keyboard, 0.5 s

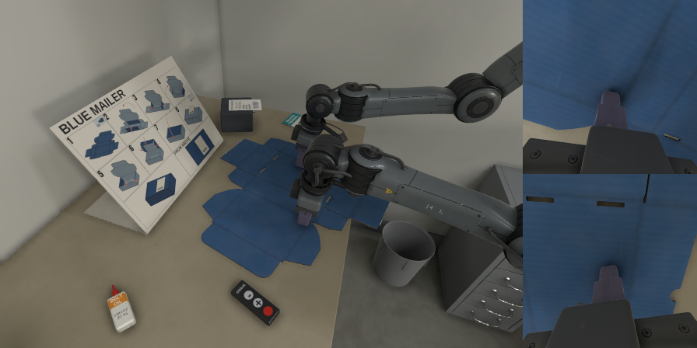R 129 565 704, -13 99 2, 33 2 94, 0. L 114 566 480, -7 100 6, 33 -4 94, 0. Base. Camera 582, 1 66 75, 100 -2 0

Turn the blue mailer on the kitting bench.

R> a5 r13 s6 L> d3 r13 s4 q3
